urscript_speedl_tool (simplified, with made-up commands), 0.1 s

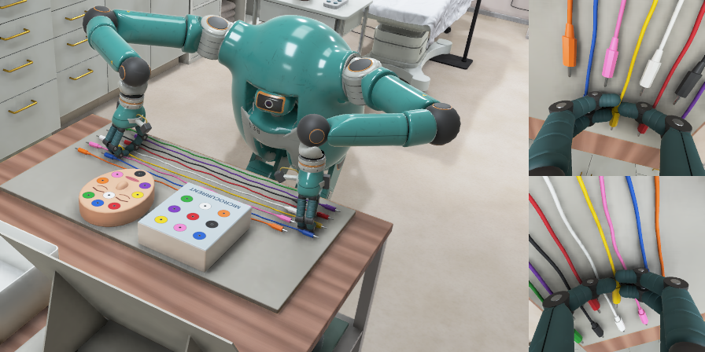R -283 899 1497, -13 99 1, -68 -8 -73, 0, tips 0 -10 128, 12 6 129, -12 10 130. L 184 901 1244, 8 99 -11, 30 8 95, 1, tips 0 10 128, 12 -4 129, -12 -13 130. Base. Camera 912, 5 53 85, 100 -9 0

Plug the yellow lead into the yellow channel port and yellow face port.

right: speedl(in_tool([0.004, -0.004, -0.051, 0.01, 0.12, 0.01]), a=5)
right: rq_move(255)
right: set_thumb([0.000, 0.020, -0.010])
right: set_index([0.000, -0.010, -0.010])
right: set_middle([0.000, -0.010, 0.000])
left: speedl(in_tool([-0.003, -0.004, -0.050, -0.02, 0.19, -0.10]), a=5)
left: rq_move(255)
left: set_thumb([0.000, -0.010, -0.010])
left: set_index([0.000, 0.010, -0.010])
left: set_middle([0.000, 0.010, -0.010])
set_base([0.000, 0.000, 0.00])
